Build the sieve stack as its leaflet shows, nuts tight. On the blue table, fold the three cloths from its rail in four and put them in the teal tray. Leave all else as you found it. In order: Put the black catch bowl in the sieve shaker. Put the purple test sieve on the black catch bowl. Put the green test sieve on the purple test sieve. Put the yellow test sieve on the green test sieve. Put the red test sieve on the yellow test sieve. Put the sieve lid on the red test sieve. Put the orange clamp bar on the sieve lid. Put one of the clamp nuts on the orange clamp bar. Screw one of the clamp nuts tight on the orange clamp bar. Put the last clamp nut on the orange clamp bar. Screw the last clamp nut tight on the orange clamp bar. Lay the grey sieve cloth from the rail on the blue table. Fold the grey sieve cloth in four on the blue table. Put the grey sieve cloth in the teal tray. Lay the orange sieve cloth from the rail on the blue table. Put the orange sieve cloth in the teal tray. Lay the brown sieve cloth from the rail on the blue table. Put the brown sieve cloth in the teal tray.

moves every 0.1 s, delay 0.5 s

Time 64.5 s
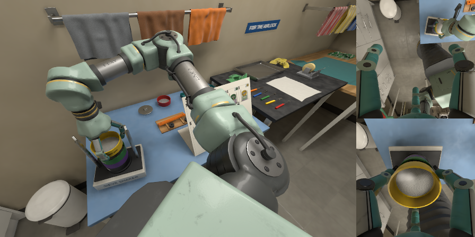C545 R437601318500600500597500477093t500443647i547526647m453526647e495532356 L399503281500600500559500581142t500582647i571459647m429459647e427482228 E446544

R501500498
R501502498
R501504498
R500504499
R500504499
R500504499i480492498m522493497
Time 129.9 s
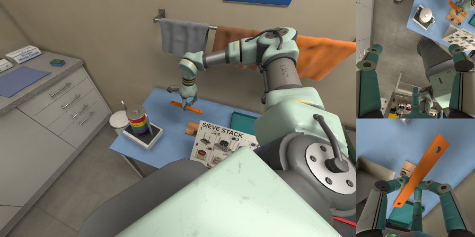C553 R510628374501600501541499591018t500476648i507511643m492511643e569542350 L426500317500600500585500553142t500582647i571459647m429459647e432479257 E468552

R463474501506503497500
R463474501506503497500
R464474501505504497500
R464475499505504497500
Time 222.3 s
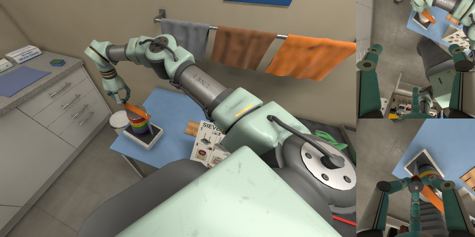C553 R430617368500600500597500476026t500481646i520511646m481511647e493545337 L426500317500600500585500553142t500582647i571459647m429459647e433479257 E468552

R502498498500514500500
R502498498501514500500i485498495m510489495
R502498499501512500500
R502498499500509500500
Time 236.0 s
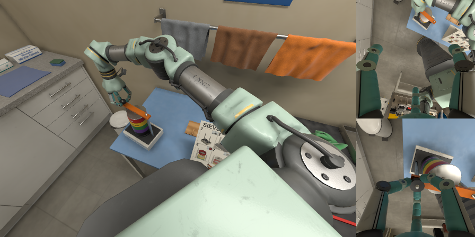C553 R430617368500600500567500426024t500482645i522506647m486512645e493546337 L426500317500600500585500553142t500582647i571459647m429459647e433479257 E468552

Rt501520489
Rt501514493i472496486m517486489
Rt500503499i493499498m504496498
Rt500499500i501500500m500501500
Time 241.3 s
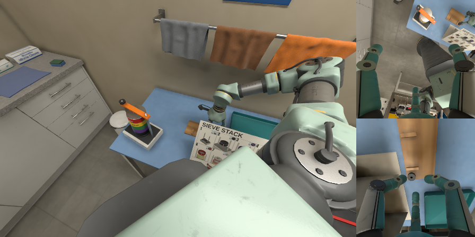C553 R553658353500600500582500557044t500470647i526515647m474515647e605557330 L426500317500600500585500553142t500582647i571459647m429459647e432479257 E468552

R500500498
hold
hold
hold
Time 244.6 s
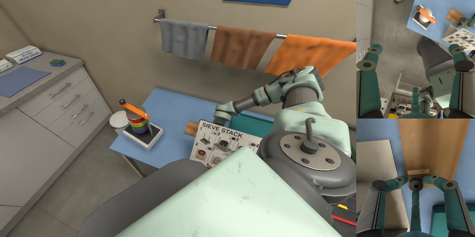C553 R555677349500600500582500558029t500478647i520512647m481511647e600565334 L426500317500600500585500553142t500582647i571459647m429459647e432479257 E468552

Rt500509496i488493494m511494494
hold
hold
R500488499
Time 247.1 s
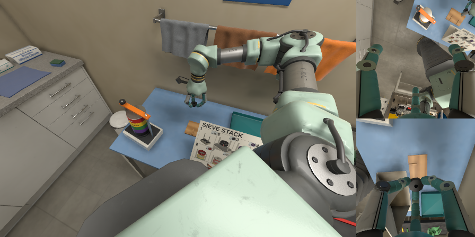C553 R518617368500600500582500558025t500480646i519510646m483510646e583542344 L426500317500600500585500553142t500582647i571459647m429459647e432479257 E468552

R450488475
R450492471
R451494470
R451494469
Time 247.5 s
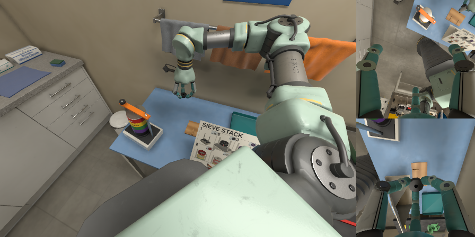C553 R504605369500600500582500558025t500480646i519510646m483510646e570536348 L426500317500600500585500553142t500582647i571459647m429459647e432479257 E468552

R451494470
R451494470
R455495472
R460497475t500508497i487493494m511495495
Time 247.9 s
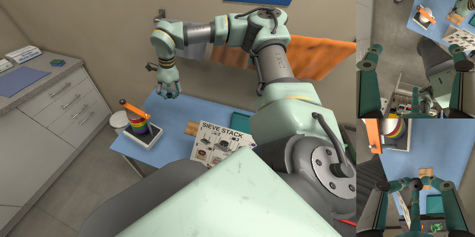C553 R487602361501600500582499558025t500480646i519510646m483510646e556534351 L426500317500600500585500553142t500582647i571459647m429459647e432479257 E468552

R473503482
R485509490
R495509495
hold
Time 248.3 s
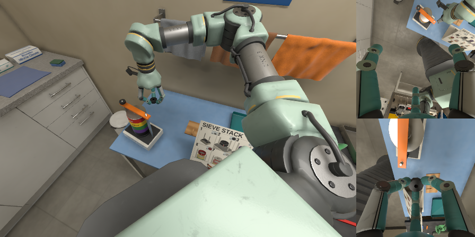C553 R470600351501600500582499558025t500480646i519510646m483510646e539532351 L426500317500600500585500553142t500582647i571459647m429459647e432479257 E468552

hold
hold
hold
hold
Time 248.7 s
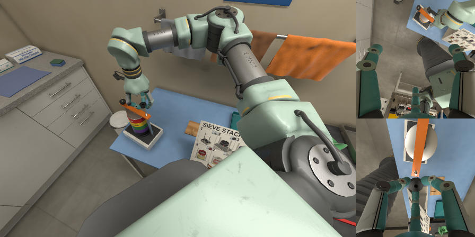C553 R463602347501600500582499558025t500480646i519510646m483510646e532534351 L426500317500600500585500553142t500582647i571459647m429459647e433479257 E468552

hold
hold
hold
R501499498
hold
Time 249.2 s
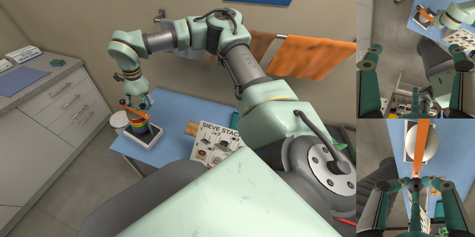C553 R463603347500600500582500558025t500480646i519510646m483510646e532534351 L426500317500600500585500553142t500582647i571459647m429459647e433479257 E468552

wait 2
R500501499
R500503499
R501506499
R501508499
R501510498
R501510498
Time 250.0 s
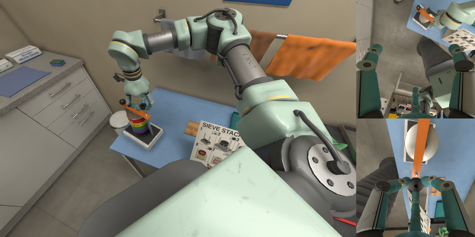C553 R463603346500600500582500558025t500480646i519510646m483510646e532534351 L426500317500600500585500553142t500582647i571459647m429459647e433479257 E468552

R501509498
R501508499
R500506499
R500504499
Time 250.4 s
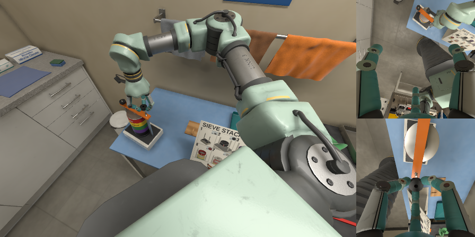C553 R463606347500600500582500558025t500480646i519510646m483510646e532536352 L426500317500600500585500553142t500582647i571459647m429459647e433479257 E468552

hold
R500500498
hold
hold
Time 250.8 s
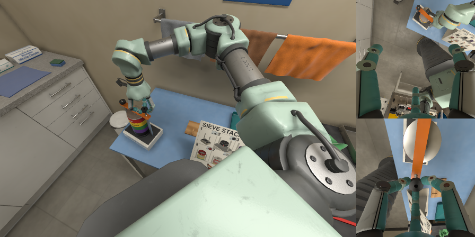C553 R463609347500600500582500558025t500480646i519510646m483510646e532539352 L426500317500600500585500553142t500582647i571459647m429459647e433479257 E468552

R500499498
R500501498
R500502498
R500503498
R500503499i487492493
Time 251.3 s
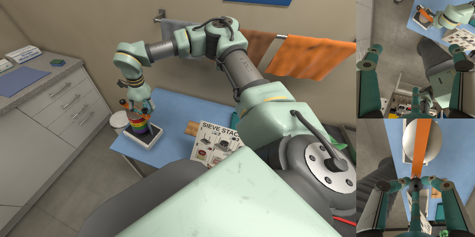C553 R463610347500600500582500558025t500480646i519510646m483510646e532539352 L426500317500600500585500553142t500582647i571459647m429459647e433479257 E468552

R500503499
R500503499
R500503498
R500503498
R500502498
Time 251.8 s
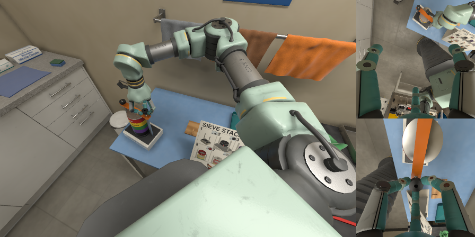C553 R463612347500600500582500558025t500480646i519510646m483510646e532540352 L426500317500600500585500553142t500582647i571459647m429459647e433479257 E468552

R500502498
R500503498
R500503498
R500503498
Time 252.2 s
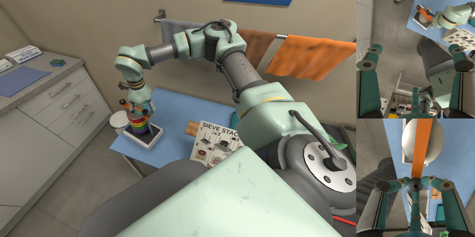C553 R463613347500600500582500558025t500479646i519510646m483510646e532541352 L426500317500600500585500553142t500582647i571459647m429459647e433479257 E468552

R500503498
R500503498
R501502498
R501501498t501507497i488494494m508496496
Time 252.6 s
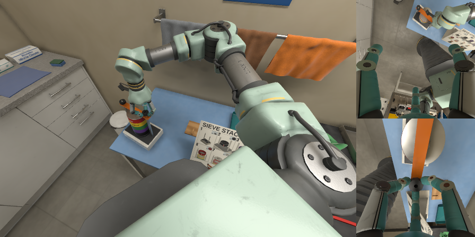C553 R463615347500600500582500558025t500479646i519510646m483510646e532542352 L426500317500600500585500553142t500582647i571459647m429459647e433479257 E468552

R501500498t501508497i487494493m509495496
R500498498t501508497i486493493m510495496
Rt501508497
Rt501508497
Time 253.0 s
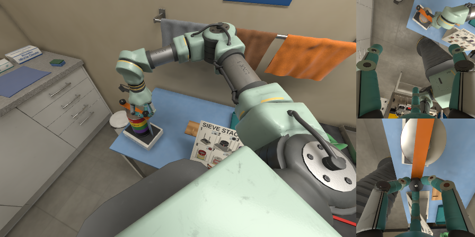C553 R463616347500600500582500558025t500480646i519510646m483510646e532543352 L426500317500600500585500553142t500582647i571459647m429459647e433479257 E468552

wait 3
Rt500506498i492496497m507496497
Rt500506497i491495496m508495496
Rt500505498i492496497m507496497
hold
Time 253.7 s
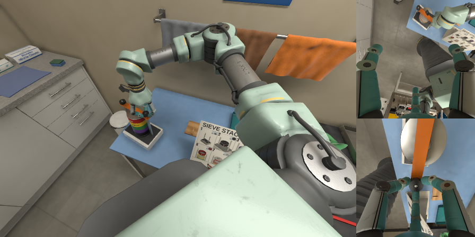C553 R463616347500600500582500558026t500479646i520510646m483510646e532542352 L426500317500600500585500553142t500582647i571459647m429459647e433479257 E468552

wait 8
R501499498500501500500
R501499498500507500500t500506497i490495496m508495496
R500499498500514500500t500507497
R500499498500518500500
R500499498500519500500i489495496
R500499498500519500500i488495495
R501499498500519500500m508494496
R501499499500520500500
R501499499500520500500t500508497
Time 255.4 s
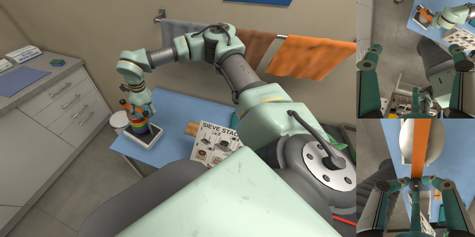C553 R463616347500600500587500549026t500479646i520510646m483510646e532543352 L426500317500600500585500553142t500582647i571459647m429459647e433479257 E468552

R500498498500519500500
R500498498500519500500
R500499498500519500500
R501499498500519500500
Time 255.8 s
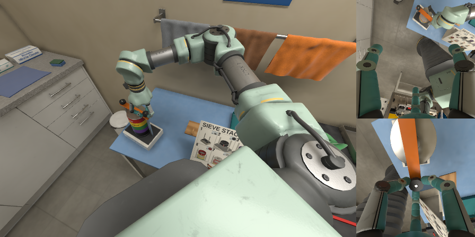C553 R463616347500600500596500528025t500479646i520510646m483510646e532544352 L426500317500600500585500553142t500582647i571459647m429459647e433479257 E468552

R501499498500519500500
R501498498500519500500
R500498498500520500500
R500498498500520500500
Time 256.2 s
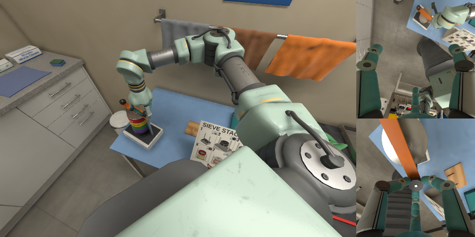C553 R463616347500600500600500505025t500479646i520510646m483510646e533546352 L426500317500600500585500553142t500582647i571459647m429459647e433479257 E468552

R500498498500519500500
R500498498500517500500
R500498499500511500500
hold
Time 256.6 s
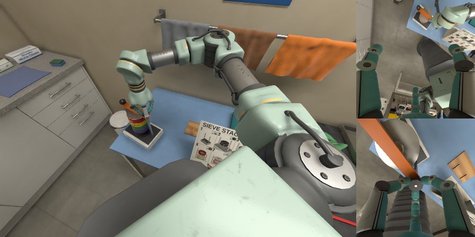C553 R463616347500600500598500482025t500479646i520510646m483509646e533547353 L426500317500600500585500553142t500582647i571459647m429459647e433479257 E468552

hold
R501498498
hold
hold
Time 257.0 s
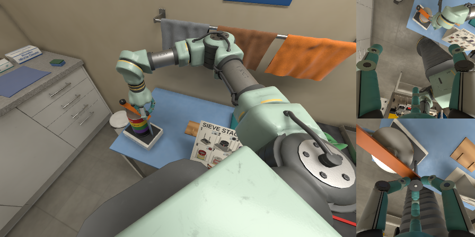C553 R463616346500600500592500461025t500479646i520510646m483509646e533548352 L426500317500600500585500553142t500582647i571459647m429459647e433479257 E468552

R501498498500505500500
R500498498500519500500
R500499498500534500500
R500499499500544499500
R500498499500547499500
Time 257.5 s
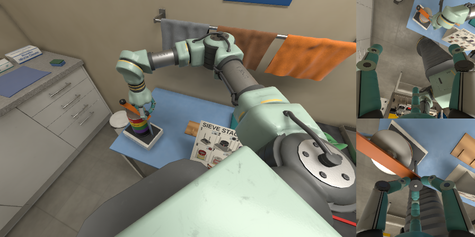C553 R463616347500600500591500459025t500479646i519510646m483509646e533548353 L426500317500600500585500553142t500582647i571459647m429459647e433479257 E468552

R501498499500547499500
R501499498501547500500
R501499499501547500500
R501498498500547500500
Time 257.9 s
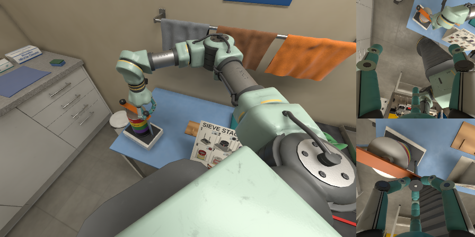C553 R463616347500600500574500432025t500479646i519510646m483509646e533550353 L426500317500600500585500553142t500582647i571459647m429459647e433479257 E468552

R501498499500547500500m510496495
R501498499500547500500
R501499498500547500500
R501499498500547500500
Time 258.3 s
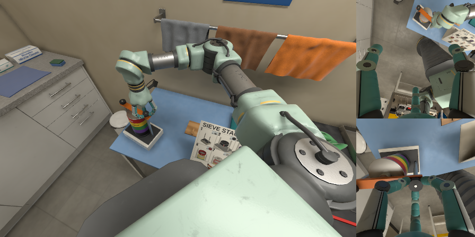C553 R463616347500600500526500403025t500479646i519510646m482509646e533553353 L426500317500600500585500553142t500582647i571459647m429459647e433479257 E468552

R501498498500547500500
R501498498500547500500
R501498498500547500500
R501498498500547500500
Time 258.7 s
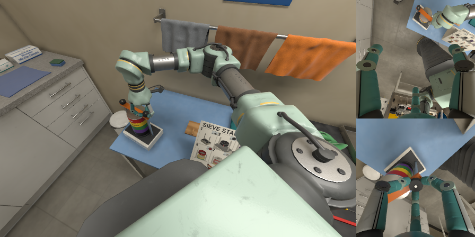C553 R463616347500600500470500405025t500479646i519510646m482510646e533557352 L426500317500600500585500553142t500582647i571459647m429459647e433479257 E468552

R501498498500547500500
R501499498500547500500
R501498498500547500500
R501498498500547500500
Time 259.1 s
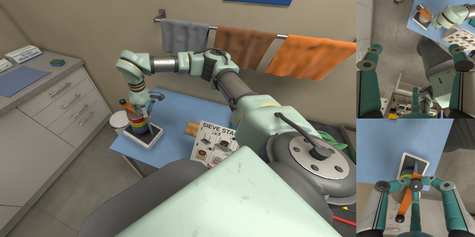C553 R463616347500600500424500435025t500480646i519511646m482510646e533561352 L426500317500600500585500553142t500582647i571459647m429459647e433479257 E468552

R501498498500542500500
R501498498500528500500
hold
hold
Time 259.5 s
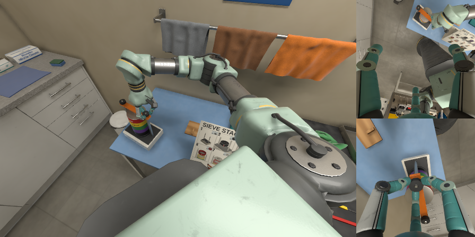C553 R463616347500600500401500486025t500480646i519511646m482510646e533566351 L426500317500600500585500553142t500582647i571459647m429459647e433479257 E468552

hold
Ri491494496m509494496
Rt500503499i496497498m504497498
Rt500499500i501500500m499500500
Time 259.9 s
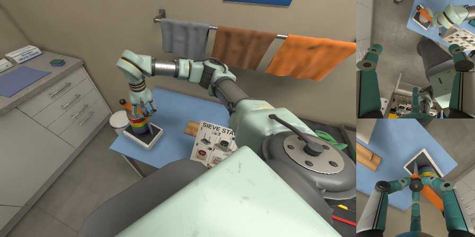C553 R463616347500600500403500525025t500480646i519511646m483511646e533569351 L426500317500600500585500553142t500582647i571459647m429459647e433479257 E468552

Rt500498500i501501500m498501500
Rt500497500i502501500m498501500
Rt500496500i503502500m497502500
R500499499
Ri501500500
Rt500498500
Rm499500500
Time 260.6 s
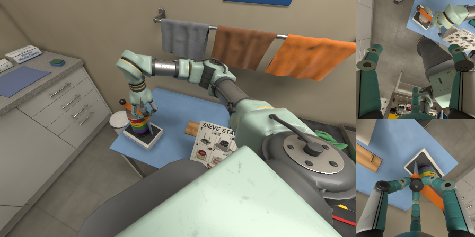C553 R464616347500600500403500525029t500479646i521512646m481512646e533569351 L426500317500600500585500553142t500582647i571459647m429459647e433479257 E468552

hold
Rm499500500
Ri500501500
hold
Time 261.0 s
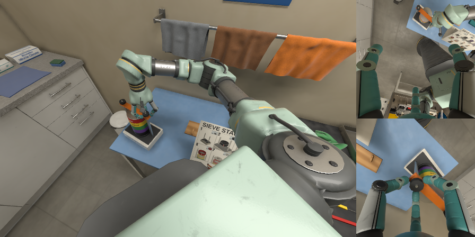C553 R463616347500600500403500525037t500474646i523513646m477513646e533569351 L426500317500600500585500553142t500582647i571459647m429459647e433479257 E468552

hold
R500499498500497500500
R499499498500485500500
R499499498500473500500
R500498498500464500500
R500498498500462500500
R500498498500461500500
R500498498500461500500
R500499498500461500500
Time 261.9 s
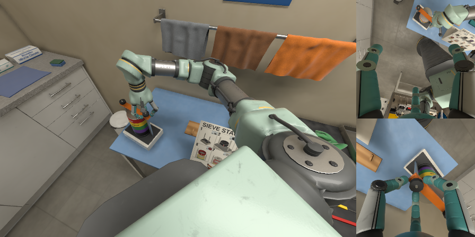C553 R463616347500600500401500516037t500474646i523514646m477513647e533568351 L426500317500600500585500553142t500582647i571459647m429459647e433479257 E468552

R500499498500462500500
R500499498500462500500
R500498499500462500500
R500498499500461500500
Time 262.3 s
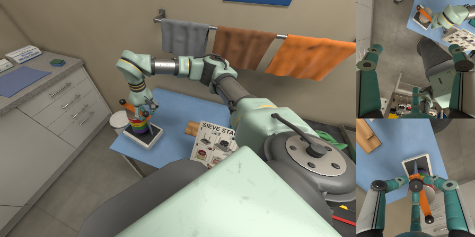C553 R463616347500600500404500471037t500474646i523514646m477513647e533564352 L426500317500600500585500553142t500582647i571459647m429459647e433479257 E468552

R500498498500461500500
R500499498500461500500
R500499498500462500500
R500499499500462500500
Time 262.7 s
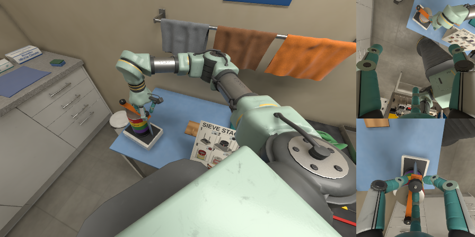C553 R463616347500600499428500431037t500474646i523514646m477513647e533560352 L426500317500600500585500553142t500582647i571459647m429459647e433479257 E468552

R499498499500462501500
R500498498500461500500
R500498498500461500500
R500498498500461500500
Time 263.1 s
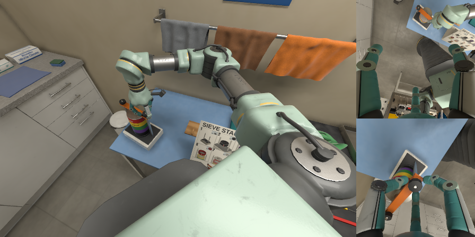C553 R463616347501600499467500406037t500474646i523514646m477513647e533556353 L426500317500600500585500553142t500582647i571459647m429459647e433479257 E468552

R500499499500462500500
R499498499500462500500
R500499499500462500500
R500498498500461500500
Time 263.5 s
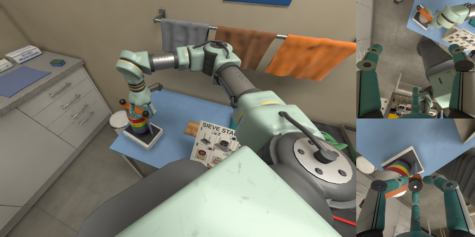C553 R463616347500600500513500401037t500474646i523514646m477513647e533553353 L426500317500600500585500553142t500582647i571459647m429459647e433479257 E468552

R500499498500461500500
R500499498500461500500
R500499498500462500500
R500498499500466501500
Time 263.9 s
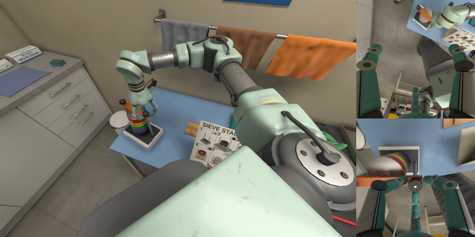C553 R463616347501600500556499417037t500474646i523514646m477513647e532550353 L426500317500600500585500553142t500582647i571459647m429459647e433479257 E468552

R500498499500477500500
hold
hold
hold
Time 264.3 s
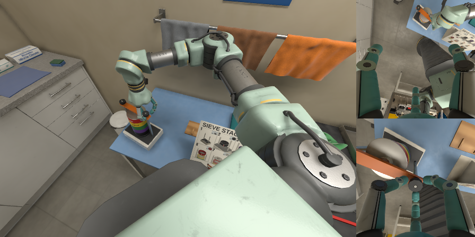C553 R463616347501600500587499451037t500474646i523514646m477513647e532547353 L426500317500600500585500553142t500582647i571459647m429459647e433479257 E468552

hold
R501499498
hold
hold
